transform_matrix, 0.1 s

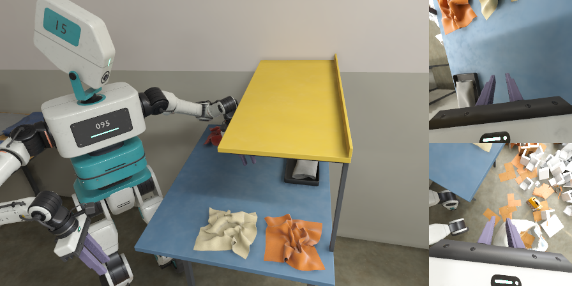R 490 -165 93, 13 26 -96, 90 -44 0, 30. L 341 497 88, 34 13 -93, -70 -63 -35, 29. Base. Camera 1195 -144 841, -74 42 -52, 53 84 -9
right matrix: 0.419 0.898 0.133 0.490 0.858 -0.440 0.264 -0.165 0.295 0.003 -0.955 0.093; gripper: 0.030
left matrix: 0.626 -0.700 0.344 0.341 -0.770 -0.625 0.129 0.497 0.125 -0.346 -0.930 0.088; gripper: 0.029
base: 0.000 0.000 0.000

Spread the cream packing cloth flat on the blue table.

right matrix: 0.351 0.930 0.110 0.493 0.896 -0.368 0.250 -0.174 0.273 0.010 -0.962 0.091
left matrix: 0.632 -0.713 0.304 0.347 -0.764 -0.639 0.088 0.460 0.132 -0.287 -0.949 0.088
